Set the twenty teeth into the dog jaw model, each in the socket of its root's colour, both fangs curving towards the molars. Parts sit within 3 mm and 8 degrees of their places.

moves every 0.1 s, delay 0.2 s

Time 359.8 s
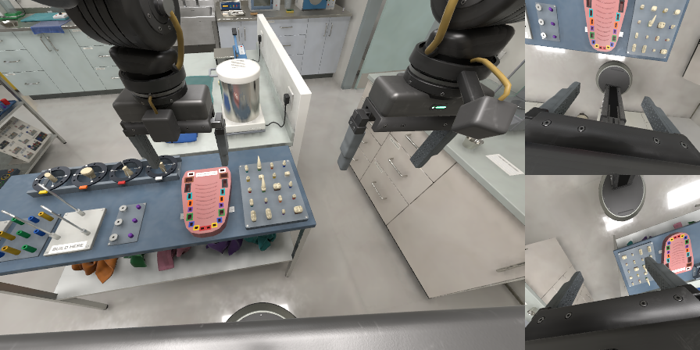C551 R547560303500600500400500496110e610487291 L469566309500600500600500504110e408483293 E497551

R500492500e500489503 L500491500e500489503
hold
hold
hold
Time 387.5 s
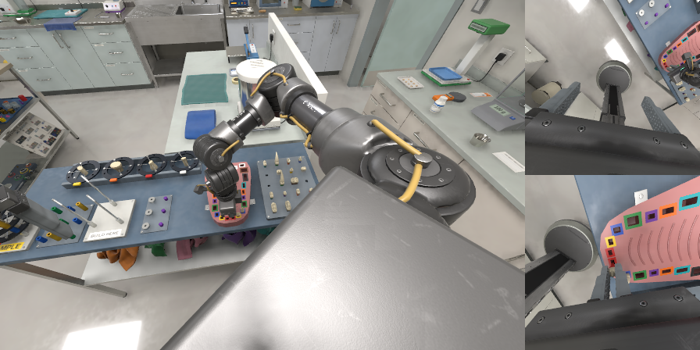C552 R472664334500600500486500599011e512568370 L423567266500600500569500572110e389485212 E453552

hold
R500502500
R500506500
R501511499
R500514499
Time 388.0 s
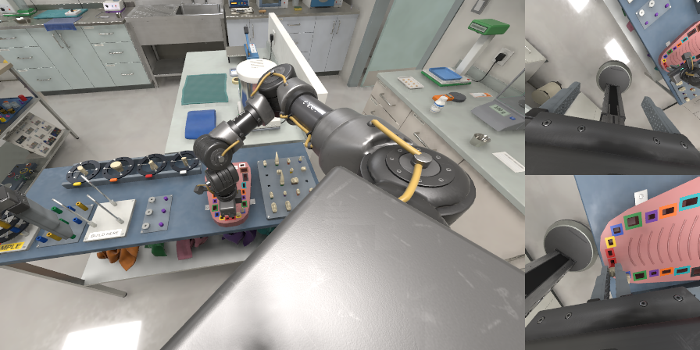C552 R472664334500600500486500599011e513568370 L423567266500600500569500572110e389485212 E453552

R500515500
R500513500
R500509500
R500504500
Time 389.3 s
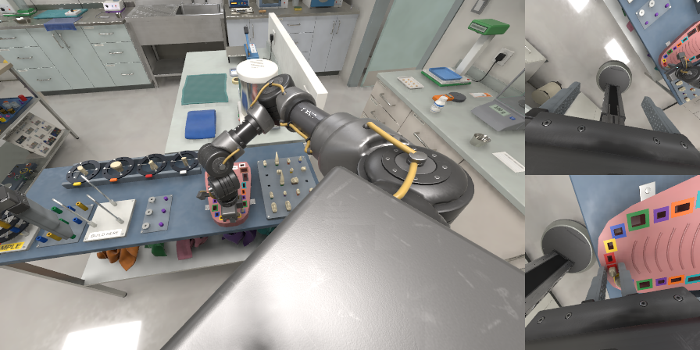C552 R473671334500600500486500599022e513573369 L423567266500600500569500572110e389485212 E453552

R501476500e500480504
R508463503
R518458507
R534469514
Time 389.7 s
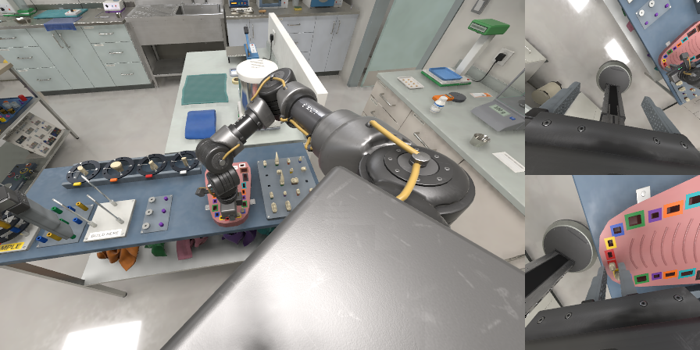C552 R474663334500600500486500599022e514567371 L423568266500600500569500572110e389485212 E453552

R548485519
R557497522
R557500523
R556501523e567493500
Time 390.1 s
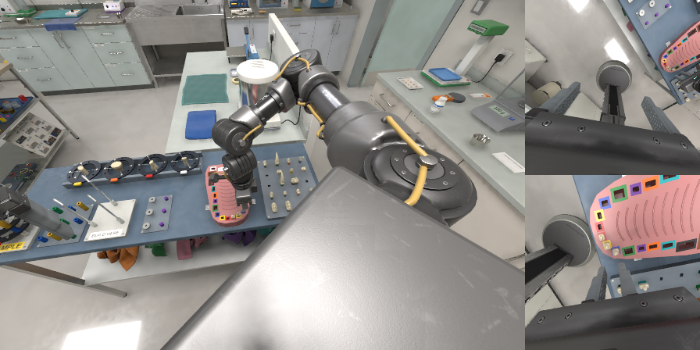C552 R491655341500600500486500599022e534561375 L423568266500600500569500572110e389485213 E453552

R555500522e570493495
R555499522
R556500522
R556500522
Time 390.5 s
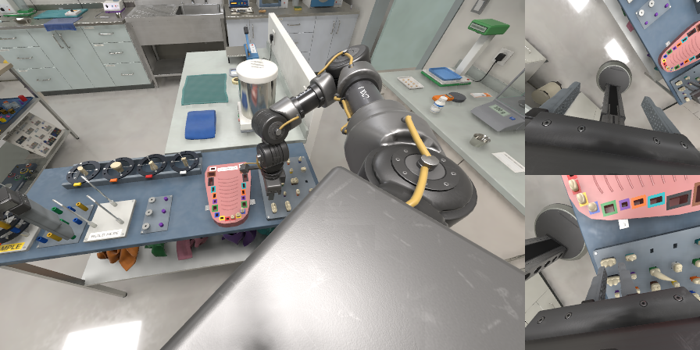C552 R513655350500600500486500599022e563559373 L423568266500600500569500572110e389485213 E453552

R557501523500500500503
R556503523
R554507522
R545519518501500499500
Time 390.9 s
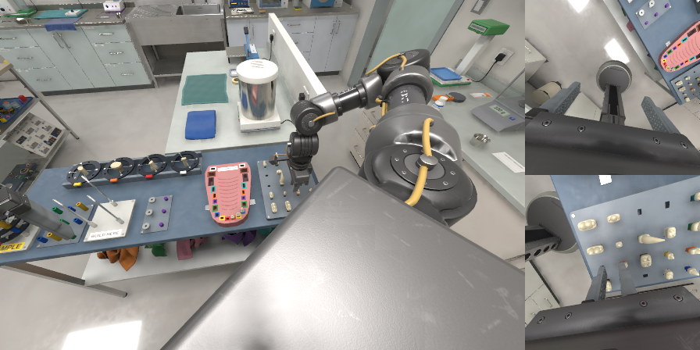C552 R536656359499600499486501599025e589557363 L423568266500600500569500572110e389485212 E453552

R534531513
R519537508
R508534504
R501526501
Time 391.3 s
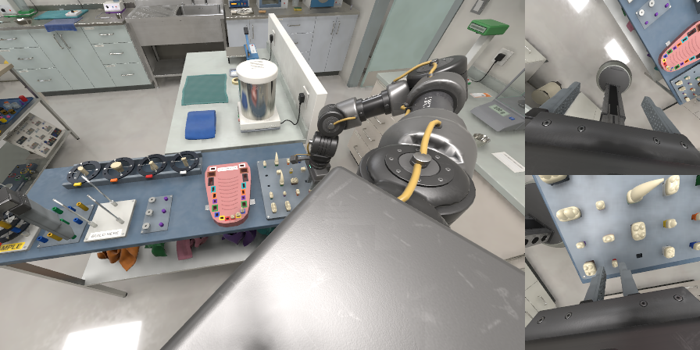C552 R550666365500600500486500599025e597558357 L423568266500600500569500572110e389485213 E453552

R499516500
R500507499
hold
hold
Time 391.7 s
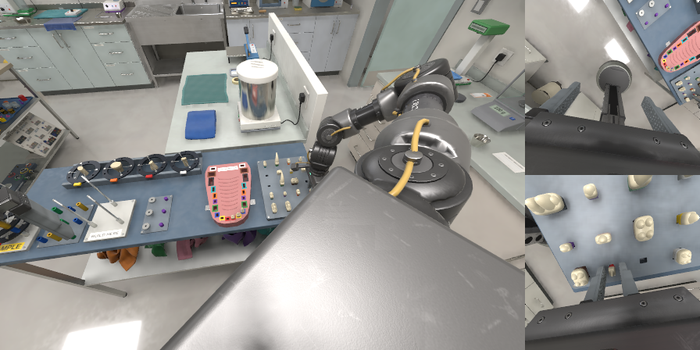C552 R551674365500600500486500599025e594561359 L423568266500600500569500572110e389485212 E453552

hold
hold
R499500500
hold
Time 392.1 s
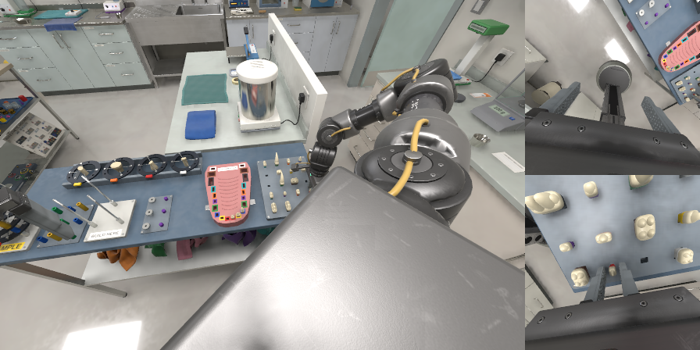C552 R551674365500600500486500599025e594561359 L423568266500600500569500572110e389485213 E453552

R499500500
R499500500
hold
hold
hold
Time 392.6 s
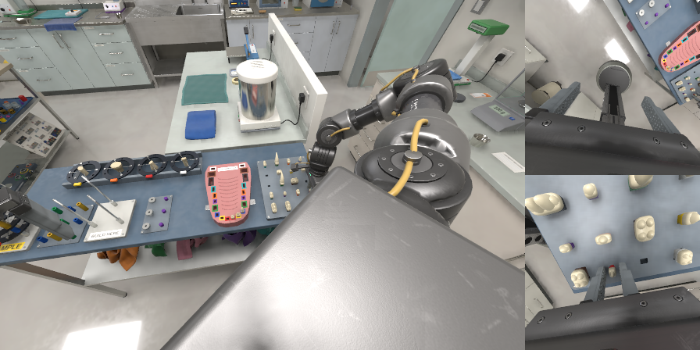C552 R551674365500600500486500599025e594561359 L423568266500600500569500572110e389485213 E453552

R500500499500500500493
hold
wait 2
R500500499500500500482
hold
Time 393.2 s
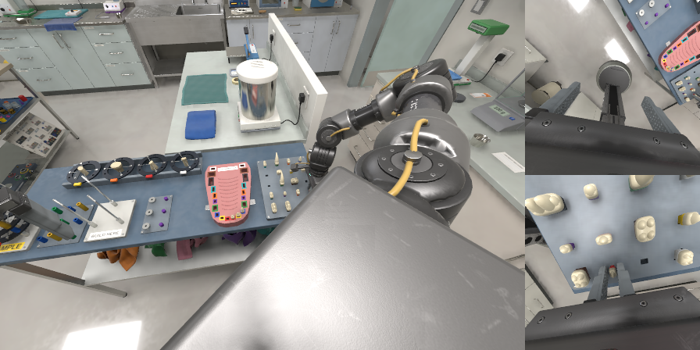C552 R551674365500600500486500599018e594561359 L423568266500600500569500572110e389485213 E453552

hold
hold
R500497500
R500493500
R500485500
